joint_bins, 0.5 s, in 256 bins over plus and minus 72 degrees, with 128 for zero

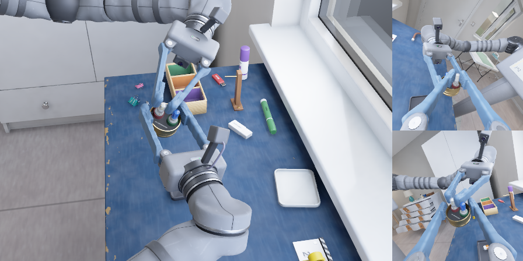R joints 42 23 -42 74 -70 87 -100, 538 18 204, -21 97 8, 96 22 -20, 55. L joints 63 23 -55 63 -86 113 -92, 541 16 232, -47 -83 -29, -84 32 45, 10. Camera 488 -600 713, 13 73 -67, 98 -17 0

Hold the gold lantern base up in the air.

128 128 128 128 128 128 128 93 129 127 128 127 128 128 129 0
